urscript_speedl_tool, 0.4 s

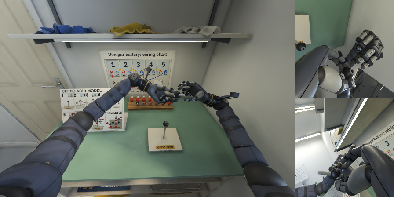R 173 251 401, -92 1 -39, -32 -60 74, 43, tips 15 18 124, 24 75 125, 6 76 125, -10 40 66, -21 39 59. L 131 253 389, 75 -24 -61, -45 -87 -21, 25, tips 16 -26 125, 24 -66 125, 6 -67 125, -10 -43 56, -22 -42 51. Base. Head 14 35. Camera 590, 0 58 82, 100 0 0

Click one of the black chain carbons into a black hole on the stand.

speedl(in_tool([0.003, -0.004, 0.050, 0.00, 0.00, 0.00]), a=5) # right
rq_move(140) # right
set_thumb([0.000, 0.000, 0.000]) # right
set_index([0.000, 0.000, 0.000]) # right
set_middle([0.000, 0.000, 0.000]) # right
set_ring([0.000, 0.000, 0.000]) # right
set_little([0.000, 0.000, 0.000]) # right
speedl(in_tool([0.000, 0.000, 0.000, 0.00, 0.00, 0.00]), a=5) # left
rq_move(229) # left
set_thumb([0.000, 0.000, 0.000]) # left
set_index([0.000, 0.000, 0.000]) # left
set_middle([0.000, 0.000, 0.000]) # left
set_ring([0.000, 0.000, 0.000]) # left
set_little([0.000, 0.000, 0.000]) # left
set_base([0.000, 0.000, 0.000])
set_head([0.00, 0.00])
